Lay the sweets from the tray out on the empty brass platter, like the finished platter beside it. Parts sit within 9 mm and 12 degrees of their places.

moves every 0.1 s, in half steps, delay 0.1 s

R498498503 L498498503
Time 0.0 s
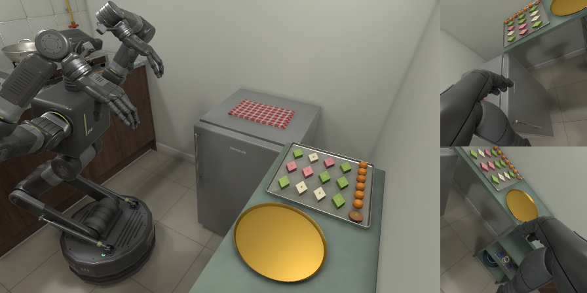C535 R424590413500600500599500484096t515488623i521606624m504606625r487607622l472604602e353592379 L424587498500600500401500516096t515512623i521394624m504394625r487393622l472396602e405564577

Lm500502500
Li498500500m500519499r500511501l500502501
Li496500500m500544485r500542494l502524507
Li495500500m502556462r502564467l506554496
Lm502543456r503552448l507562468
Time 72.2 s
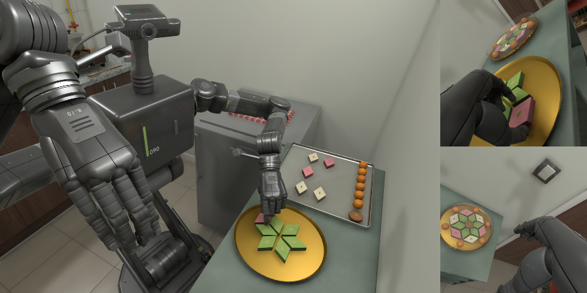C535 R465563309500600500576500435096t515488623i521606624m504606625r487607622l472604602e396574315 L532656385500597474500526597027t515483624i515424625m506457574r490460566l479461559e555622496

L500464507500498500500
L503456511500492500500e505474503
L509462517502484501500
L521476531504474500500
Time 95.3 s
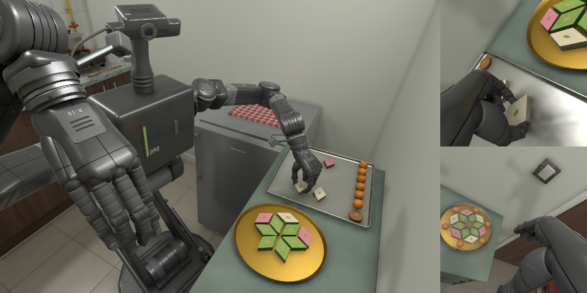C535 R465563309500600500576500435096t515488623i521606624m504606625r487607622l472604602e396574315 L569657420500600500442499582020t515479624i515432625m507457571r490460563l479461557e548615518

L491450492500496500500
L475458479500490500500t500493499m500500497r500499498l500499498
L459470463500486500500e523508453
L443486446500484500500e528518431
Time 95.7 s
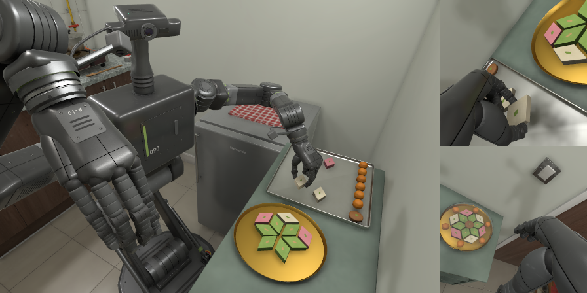C535 R465563309500600500576500435096t515488623i521606624m504606625r487607622l472604602e396573315 L565648417500600500439500579020t515479625i515432625m507456568r490459560l479460554e549614515

L431494435500484500500e530526409
L425498429500482500500
L424498428500482500500
L423498430500484500500i501507499m500499499r500499499
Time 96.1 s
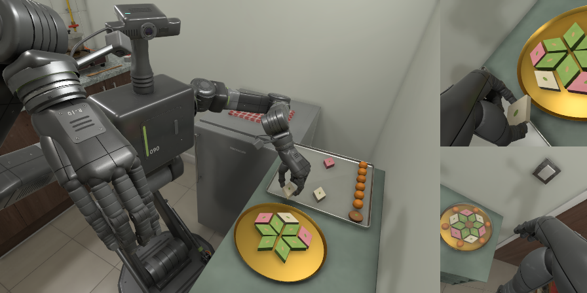C535 R465563309500600500576500435096t515488623i521606624m504606625r487607622l472604602e396573315 L552647404499600500430500571020t515479625i515432625m507456567r490459560l478460554e555619498

L423498430500484500500
L424498431501484498500e498510372
L423498430500484500500e495484372
L423498430500484500500e494458379
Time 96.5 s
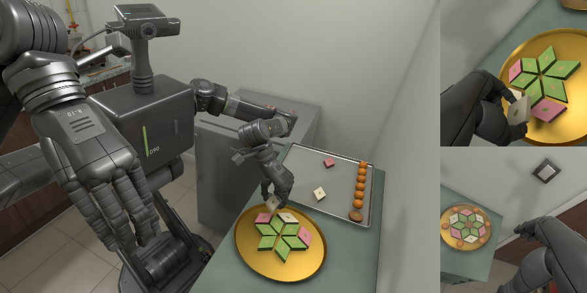C535 R465563309500600500576500435096t515488623i521606624m504606625r487607622l472604602e396573315 L536647389500600500422500563020t515479625i515431626m507456566r490458559l478460554e556623473

L424498431500482500500e487440382
L432502438500484500500e480436394
L441510450500486500500e478444414
L461514468e482460443
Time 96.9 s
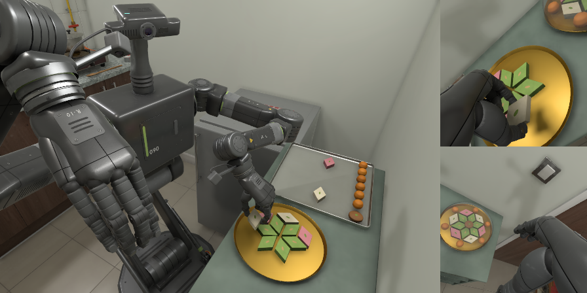C535 R465563308500600500576500435096t515488623i521606624m504606625r487607622l472604602e396573315 L522648375500600501415500553020t515479625i515431626m507456566r490458559l478460554e554613448

L482506487498496499500
hold
L501498503499500502500
L501498503
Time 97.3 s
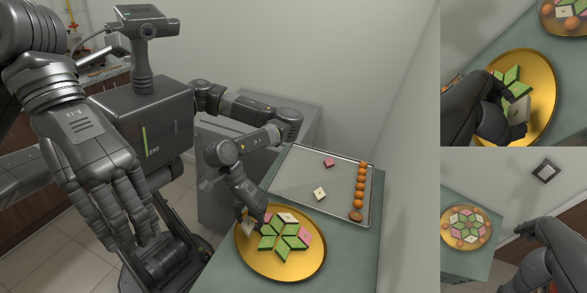C535 R465563309500600500576500435096t515488623i521606624m504606625r487607622l472604602e396573315 L518649372501600500414500551020t515479625i515431626m507456566r490458559l478460554e552608441

hold
L499500502
L499518502498498499500e500496500
L502536501498496499500e499492497
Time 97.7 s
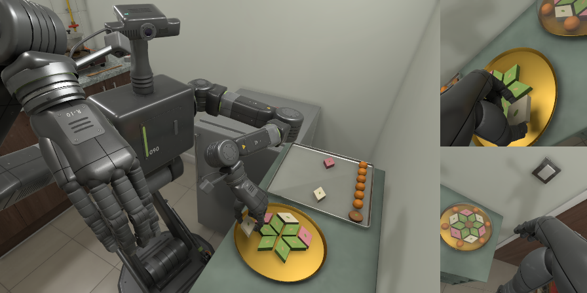C535 R465563309500600500576500435096t515488623i521606624m504606625r487607622l472604602e396573315 L518650372500600500414500551020t515479625i515431626m507456566r490458559l478460554e552608441

L503538502e500498500
L501530503t501494499i500505499
L500516504t500498500i500502500
Lt500501500i500499500
